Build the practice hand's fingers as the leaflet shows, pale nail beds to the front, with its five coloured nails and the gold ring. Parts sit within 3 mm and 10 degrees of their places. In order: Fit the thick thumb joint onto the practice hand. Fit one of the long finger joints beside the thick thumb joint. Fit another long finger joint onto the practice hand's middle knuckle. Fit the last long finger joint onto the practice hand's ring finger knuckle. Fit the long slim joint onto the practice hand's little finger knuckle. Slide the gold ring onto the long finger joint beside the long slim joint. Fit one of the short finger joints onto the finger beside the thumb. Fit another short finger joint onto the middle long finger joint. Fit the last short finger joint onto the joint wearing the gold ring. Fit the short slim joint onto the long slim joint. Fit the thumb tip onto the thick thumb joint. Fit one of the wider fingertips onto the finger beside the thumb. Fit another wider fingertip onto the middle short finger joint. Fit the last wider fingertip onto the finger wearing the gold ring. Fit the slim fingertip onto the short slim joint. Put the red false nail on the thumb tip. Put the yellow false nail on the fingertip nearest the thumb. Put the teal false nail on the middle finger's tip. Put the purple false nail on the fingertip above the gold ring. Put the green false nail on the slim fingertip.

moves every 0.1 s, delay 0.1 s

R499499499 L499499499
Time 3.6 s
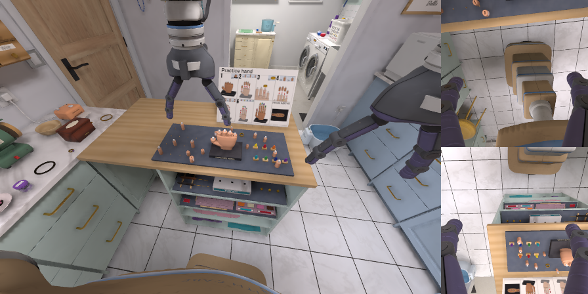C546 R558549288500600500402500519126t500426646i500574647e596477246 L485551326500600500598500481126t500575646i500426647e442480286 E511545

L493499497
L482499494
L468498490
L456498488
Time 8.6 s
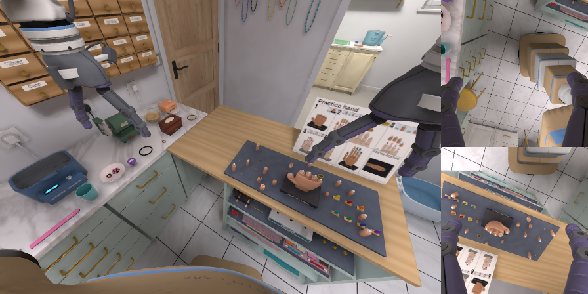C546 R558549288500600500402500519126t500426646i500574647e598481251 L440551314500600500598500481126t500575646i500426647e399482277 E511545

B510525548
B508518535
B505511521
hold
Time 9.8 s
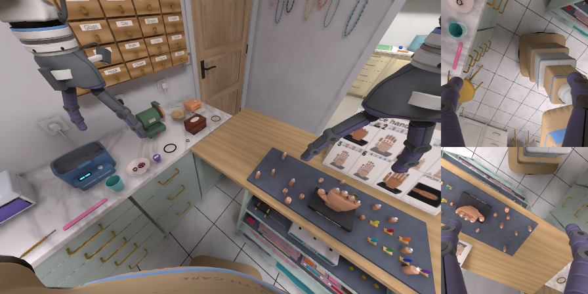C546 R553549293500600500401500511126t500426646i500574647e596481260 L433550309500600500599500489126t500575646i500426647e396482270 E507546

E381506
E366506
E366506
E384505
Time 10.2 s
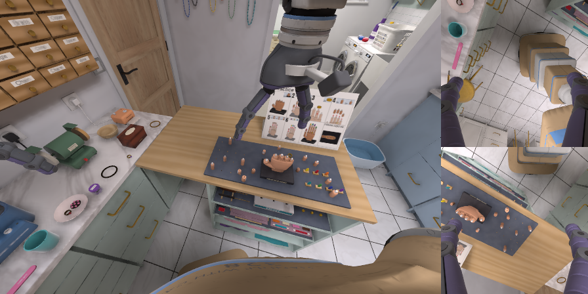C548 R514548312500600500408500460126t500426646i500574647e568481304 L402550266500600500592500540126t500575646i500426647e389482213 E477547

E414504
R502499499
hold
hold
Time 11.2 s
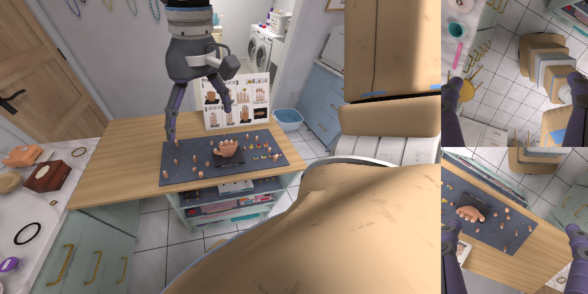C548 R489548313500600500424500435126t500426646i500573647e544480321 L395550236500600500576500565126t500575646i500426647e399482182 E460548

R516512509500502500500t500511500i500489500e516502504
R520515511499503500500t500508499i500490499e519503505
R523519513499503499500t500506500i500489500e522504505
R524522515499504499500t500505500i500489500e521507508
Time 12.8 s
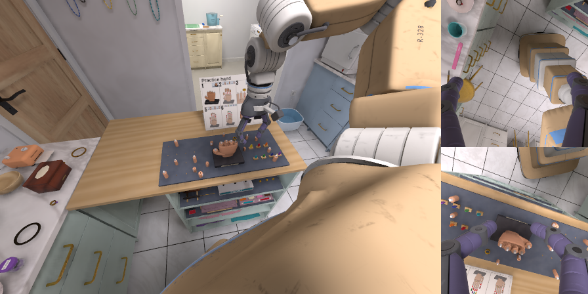C548 R527586338502600493411499455038t500470646i500524646e578505336 L395550236500600500576500565126t500575646i500426647e398482181 E460548

R526525515500505499500
R525524515500505499500
R525525515499505499500
R525525515499506499500
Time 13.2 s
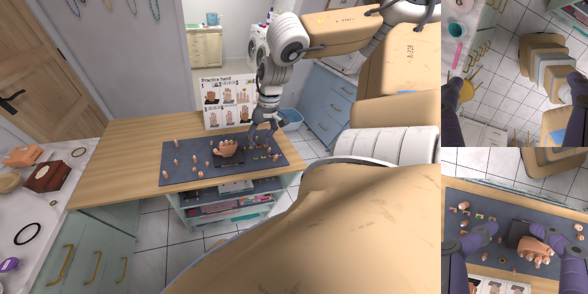C549 R537597345503600492408500462039t500472646i500527647e585516337 L395550236500600500576500565126t500575646i500426647e398482181 E460548

R524525515500506499500
R525525515500505499500
R525525515500505499500
R524525515500505499500e508520499
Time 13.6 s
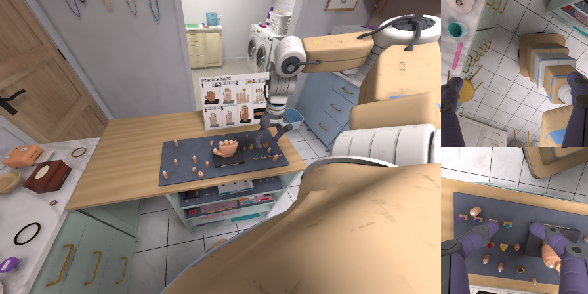C549 R547609352503599489405500469039t500472646i500527647e591524336 L395550236500600500576500565126t500575646i500426647e398482181 E460548

R524525515500505499500e508522499
R524525515500504500500e505520499
R523526515500504500500e503515500
R522526514500504500500e501512501
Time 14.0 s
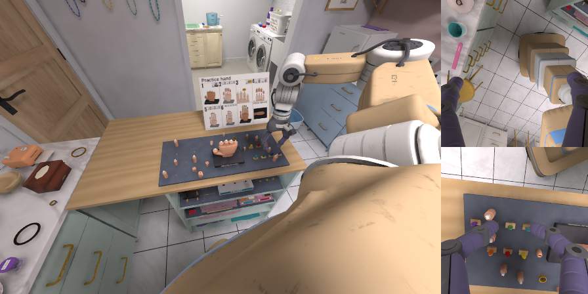C549 R557620358503599487403500476039t500472646i500527647e593532336 L395549236500600500576500565126t500575646i500426647e398482181 E460548

R521524513500504499500e499511503
R517520511500503499500e497511503
R514518508500503500500 Le500500502
R511515506501502500500e497507503
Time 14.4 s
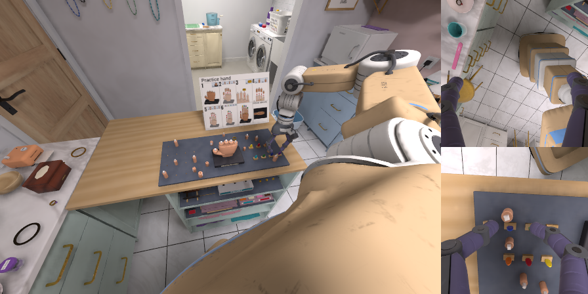C549 R566629364503599485402500481039t500472646i500527647e592535337 L395548236500600500576500565126t500575646i500426647e399481181 E460548

R506508503
hold
R499498499
hold
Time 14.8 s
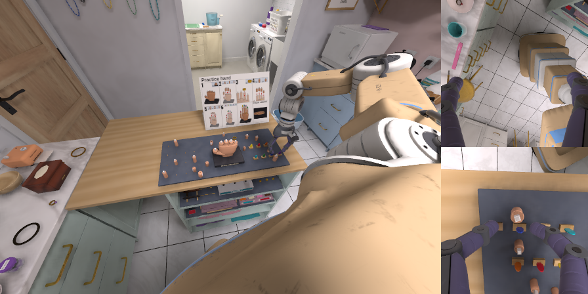C549 R568633365503599486402500482039t500472646i500527647e592537337 L395549236500600500576500565126t500575646i500426647e398481181 E460548

R500500498t500506500i500495500
R500509497500499500500
R499518495t500506500i500495500
R499521495500499500500t500506500i500495500e494511504 Le500499502
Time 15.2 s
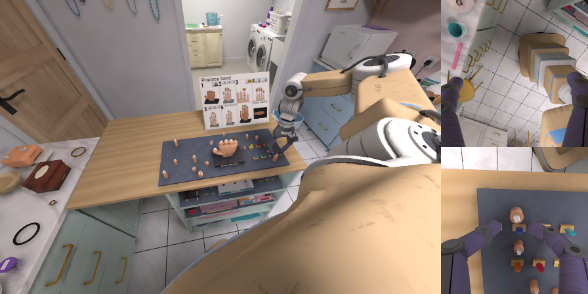C549 R568636365503599486402500481029t500477646i500523647e591538338 L395549236500600500576500565126t500575646i500426647e399481181 E460548

R500520495t500506500i500495500e495511502
R500514496t500506500i500495500e496508502
R500508497t500506500i500495500
R500503498t500501500i500495500
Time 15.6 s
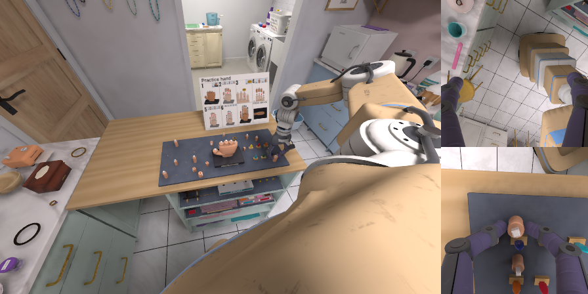C549 R567645364503599486402500481018t500484646i500518647e589542338 L395549236500600500576500565126t500575646i500426647e398482181 E460548

Rt500505498i500493498
Rt500509495i500486494
Rt500514493i500481491
R501494499t500513494
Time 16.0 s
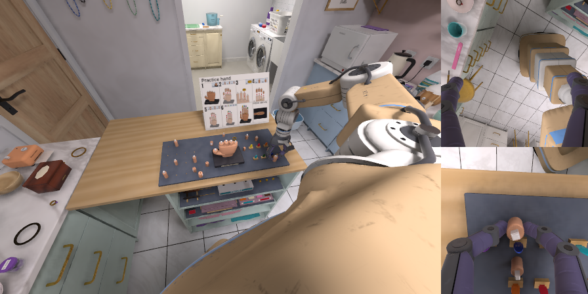C549 R567646364503599486402500481015t500485646i500517646e589542339 L395549236500600500576500565126t500575646i500426647e398481181 E460548

R499489498500499500500t500513495i500481492
R492484495500497500500
R484481491500494500500
R472476488500489500500
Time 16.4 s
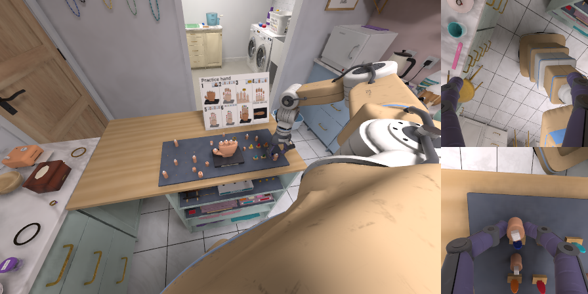C549 R565641363503599486403500478015t500485646i500516646e591541338 L395549236500600500576500565126t500575646i500426647e398482181 E460548

R463473486500485500500
R456471486500481500500
R454471488499479500500e471486515
R453472491499478500500e464480517
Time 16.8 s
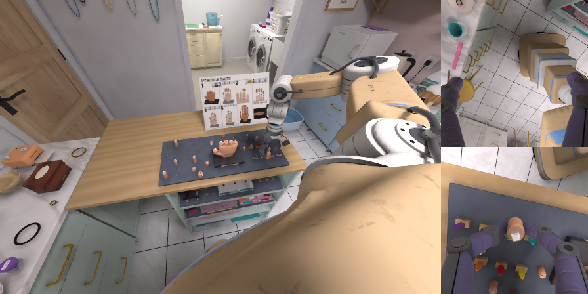C549 R550631358506599488410500456015t500485646i500516646e584537342 L395549236500600500576500565126t500575646i500426647e398481181 E460548

R453472493499478500500e460478516
R452474495500477500500e455477513
R450475498500476500500e450477510
R451477502499476500500e447476506
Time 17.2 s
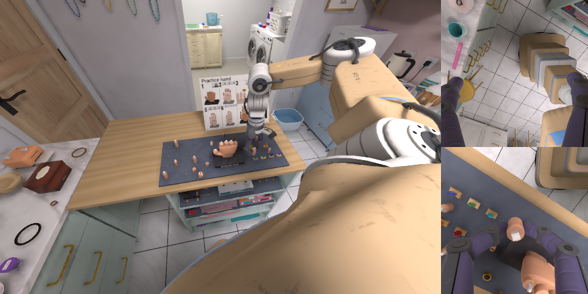C549 R530620356510599491429501429015t500485646i500516646e566527347 L396549236500600500576500565126t500575646i500426647e399482181 E460548

R450479505499477500500e446480503
R450484508500478500500e444485499
R450489510500479501500
R455496512500481501500
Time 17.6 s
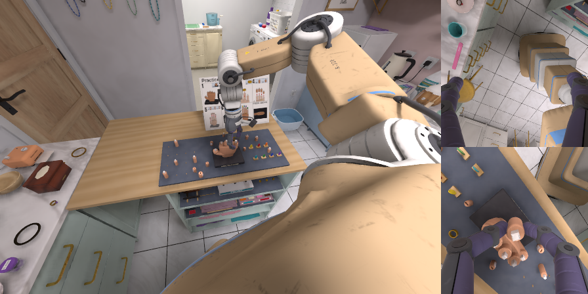C549 R510613359513599494456500410015t500485646i500516646e544520347 L396550236500600500576500565126t500575646i500426647e399482181 E460548

R463504512501484501500
R474512511501488500500
R482517509501490500500
R490520505501492501500
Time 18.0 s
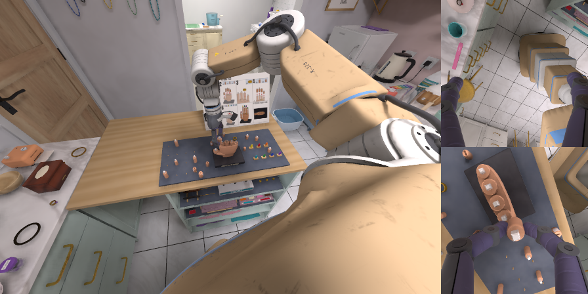C549 R495616364514599496477500403015t500485646i500516646e528524344 L396549236500600500576500565126t500575646i500426647e399481181 E460548

R496521502501494501500
R500513500
hold
hold
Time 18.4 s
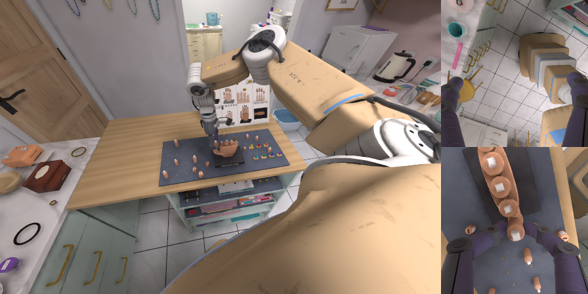C549 R493623365514599498484500401015t500485646i500516646e526528344 L396549236500600500576500565126t500575646i500426647e399481181 E460548

hold
hold
R501498499500499500500
hold
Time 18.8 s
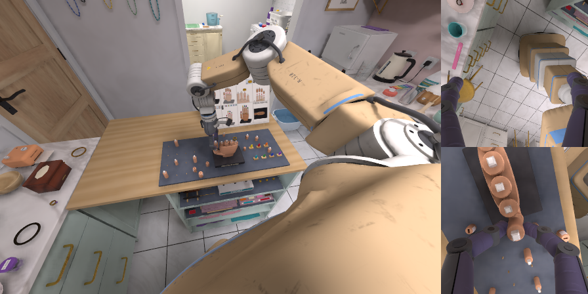C549 R493623365514599498484500401015t500485646i500516646e526528344 L396549236500600500576500565126t500575646i500426647e399481181 E460548

R501497498500500500500
hold
hold
hold
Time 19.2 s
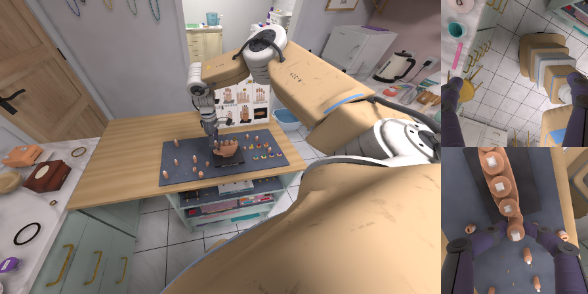C549 R493622365514599498484500401015t500485646i500516646e526527344 L396549236500600500576500565126t500575646i500426647e399481181 E460548

R501500499500499500500
R500502498500498500500
R500504497500498500500
R500505498
R500505499500499500500
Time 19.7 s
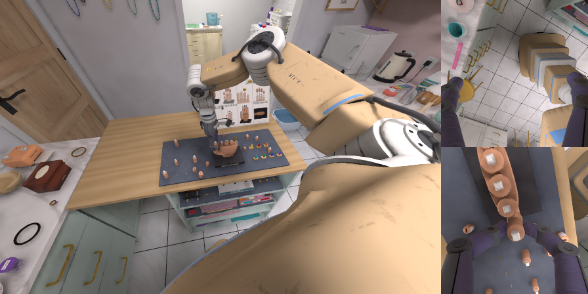C549 R493624364514599498486500401015t500485646i500516646e526528344 L396549236500600500576500565126t500575646i500426647e399481181 E460548

R501504499
R501504499
R501505499
R501505499
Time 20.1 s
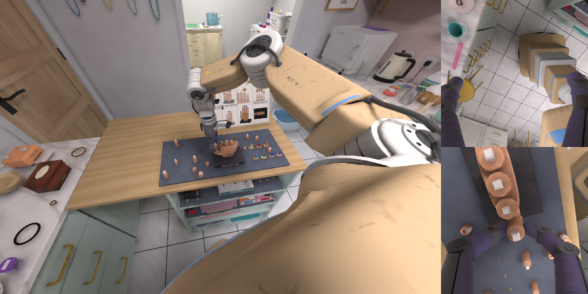C549 R493627365514599498487500401015t500485646i500516646e525530344 L396549236500600500576500565126t500575646i500426647e399481181 E460548

R501503498
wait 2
R501500499t500510496i500486494
Rt500503499i500495499
R501499499t500499500i500501500
Rt500497500i500503500
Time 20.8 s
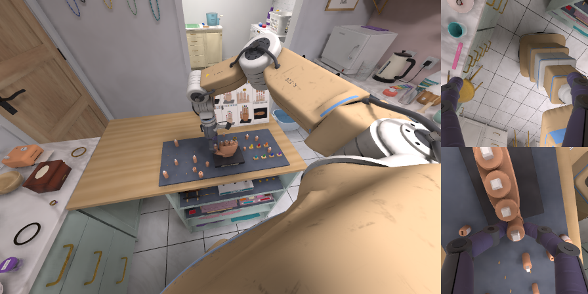C549 R493628365514599498487500401017t500484646i500517646e525531344 L396549236500600500576500565126t500575646i500426647e399481181 E460548

Rt500495500i500505500
Rt500489500i500510500
Rt500491500i500507500
Rt500495500i500504500
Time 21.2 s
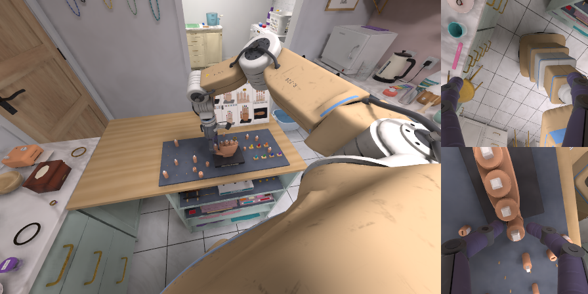C549 R493628365514599498487500401035t500474646i500525646e525531344 L396549236500600500576500565126t500575646i500426647e399481181 E460548

R501497499
R500491498
R496487498500499501500
R482492496500494503500
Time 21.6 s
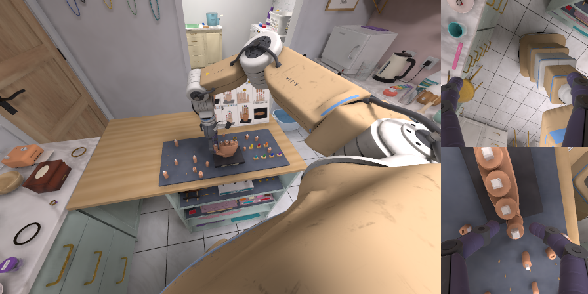C549 R492625364514599498487500401037t500473646i500526646e525529344 L396549236500600500576500565126t500575646i500426647e399481181 E460548

R467502494500489505500
R457510492500484507500
R455513492500482509500e476519490
R462513493500485508500
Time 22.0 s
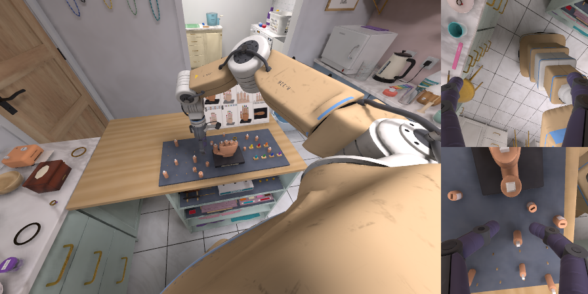C549 R475628362505600499508499400037t500473646i500526646e516533340 L396550236500600500576500565126t500575646i500426647e399481181 E460548

R473512495501491505500
R487507497501496503500
hold
hold
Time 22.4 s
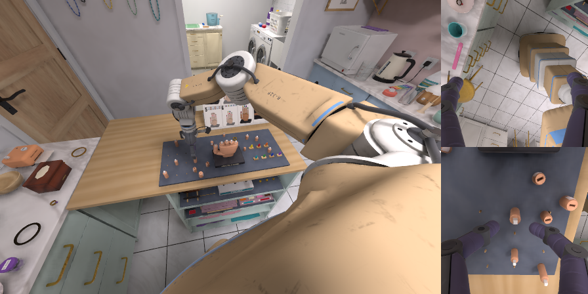C549 R468632361500600500516500401037t500473646i500526646e512537337 L396550236500600500576500565126t500575646i500426647e399482181 E460548

hold
hold
hold
R500510498500499500500t500505500i500496500
R499521498500498500500
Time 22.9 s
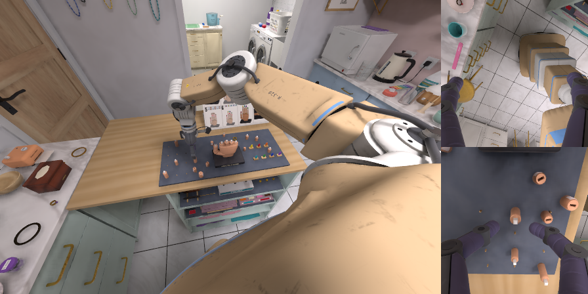C549 R468632361500600500516500401036t500473646i500526646e511538337 L396550236500600500576500565126t500575646i500426647e399482181 E460548

R499525498500498500500t500505500i500496500
R500523498t500505500i500496500
R501516498t500505500i500496500
R501510499t500505500i500496500
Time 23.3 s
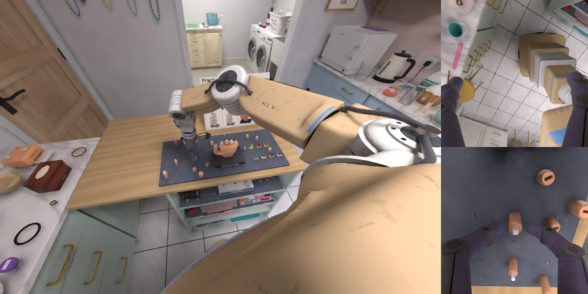C549 R467643360500600500518500402024t500480646i500521646e508546334 L396550236500600500576500565126t500575646i500426647e399482181 E460548

Rt500505500i500496500
Rt500505500i500496500
Rt500505500i500496500
Rt500501500i500499500
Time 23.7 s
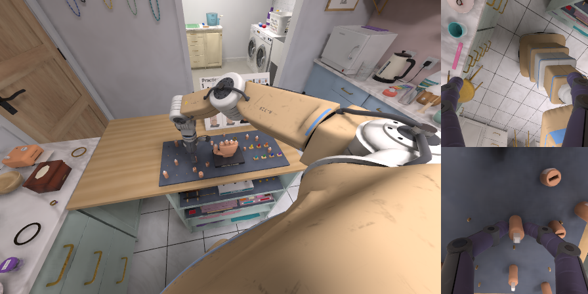C549 R467645361500600500518500402015t500486646i500517647e508547334 L396550236500600500576500565126t500575646i500426647e399482181 E460548

R502494498t500504498i500492497
R503489499t500509496i500485494
R507481500t500512494i500481492
R512474500e515484512
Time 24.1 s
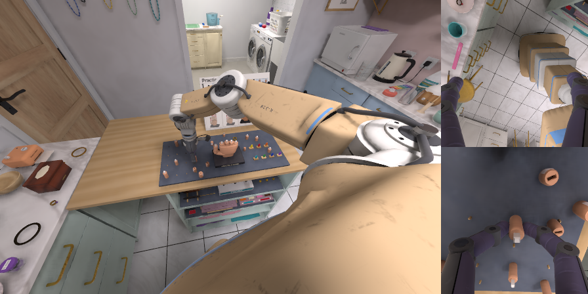C549 R467642361500600500518500402012t500487646i500515646e510544336 L396550236500600500576500565126t500575646i500426647e399482181 E460548

R521466502t500513495
R529460503t500512495i500482492
R535457504
R538457504
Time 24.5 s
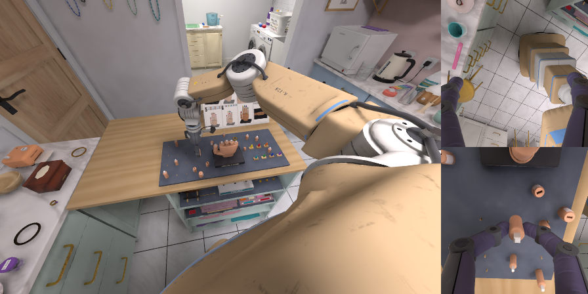C549 R475628362500600501518501402011t500488645i500515646e524532343 L396550236500600500576500565126t500575646i500426647e399482181 E460548

R540459505e539470509
R542462505e537472505
R540469505
R534479504
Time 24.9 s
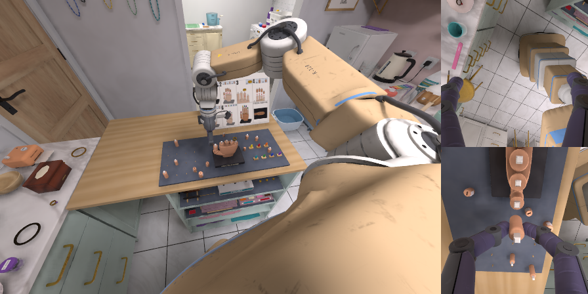C549 R491612364499600501518501402011t500488645i500515646e541521347 L396549236500600500576500565126t500575646i500426647e399481181 E460548

R524493502
R514504501
R506505500
hold
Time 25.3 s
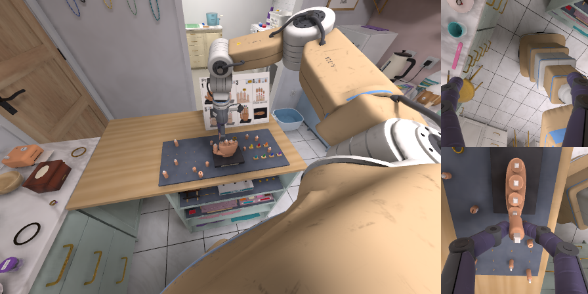C549 R500610366500600500518500402011t500488645i500515646e547521347 L396549236500600500576500565126t500575646i500426647e399481181 E460548

R501499498
hold
hold
R500501499
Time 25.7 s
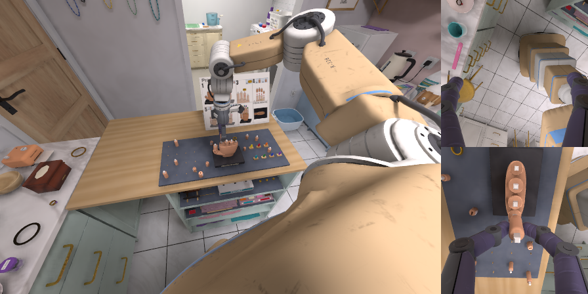C549 R500610366500600500518500402011t500488645i500515646e547521347 L396549236500600500576500565126t500575646i500426647e399481181 E460548

R499503499
R499505499
R500505499
R500504499
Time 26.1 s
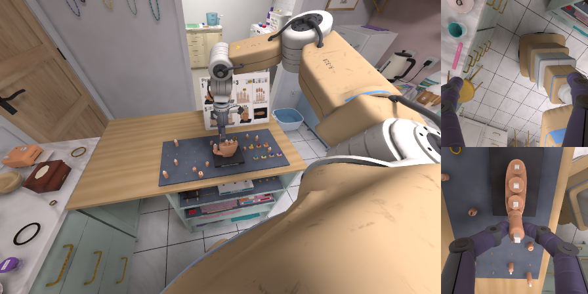C549 R499612366500600500518500402011t500488645i500515646e546522347 L396549236500600500576500565126t500575646i500426647e399481181 E460548

R500504499
R500505499
R501505498
R501503498
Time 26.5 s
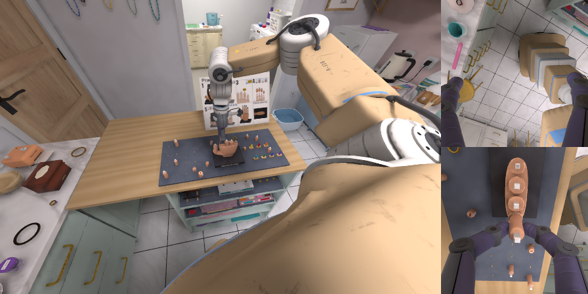C549 R499615366500600500518500402011t500488645i500515646e546524348 L396549236500600500576500565126t500575646i500426647e399481181 E460548

hold
hold
Rt500510496i500486495
Rt500504498i500494498
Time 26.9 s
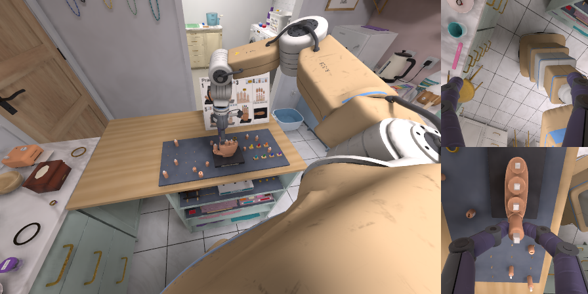C549 R499615366500600500518500402011t500488646i500515646e546524348 L396549236500600500576500565126t500575646i500426647e399481181 E460548

Rt500499500i500501500
Rt500497500i500503500
R501499499t500496500i500505500
Rt500487500i500512500
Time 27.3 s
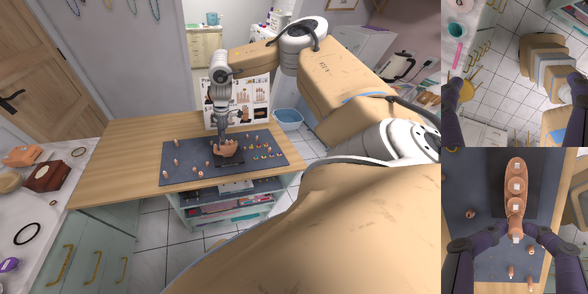C549 R499615366500600500518500402017t500484646i500518646e546524348 L396549236500600500576500565126t500575646i500426647e399481181 E460548

Ri500508500
Rt500493500
Ri500501501
R499492498
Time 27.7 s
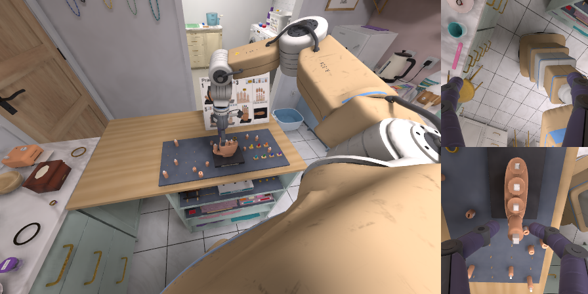C549 R499615366500600500518500402036t500473646i500526646e546524348 L396549236500600500576500565126t500575646i500426647e399481181 E460548

R497487497
R485492492500500501500
R472501486500502501500
R461508481499503502500
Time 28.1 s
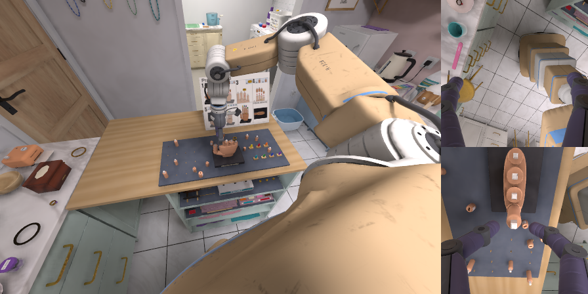C549 R493613363499600500517500401036t500473646i500526647e541523347 L396549236500600500576500565126t500575646i500426647e399481181 E460548

R455511479499504503500
R455513478500505504500
R455513478500505504500
R455513478500505504500
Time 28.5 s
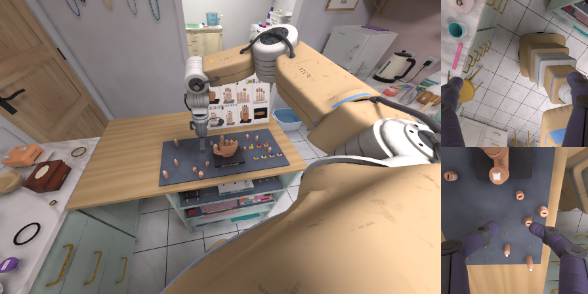C549 R474619355495600499511500401036t500473646i500526647e527528344 L396549236500600500576500565126t500575646i500426647e399481181 E460548

R455513479500505504500
R455514478500505504500e462512483
R455514479500505504500
R456514479501505504500
